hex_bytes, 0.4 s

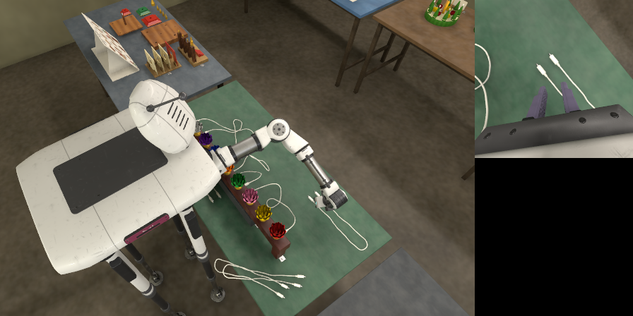R 369 1371 696, -2 91 41, 99 -5 16, 28. Base. Camera 2248, -2 82 57, 100 2 0

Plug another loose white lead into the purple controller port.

7E17D584799EA96646BE8800800800
